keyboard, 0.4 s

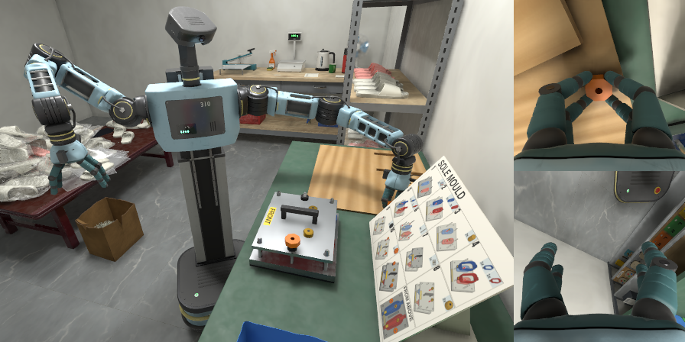R -531 406 694, 0 100 0, 97 0 24, 112, tips 19 -66 131, 19 66 131, -19 66 131, -19 -66 131. L 451 574 781, 0 100 0, -64 0 -77, 15, tips 19 14 131, 19 -17 131, -19 -16 131, -19 16 131. Base. Camera 603, -1 48 88, 100 3 0

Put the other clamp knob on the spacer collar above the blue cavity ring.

L> a1 r11 q1 x15 thumb 0 -9 -5 index 0 13 -9 middle 0 12 -9 ring 0 -13 -9
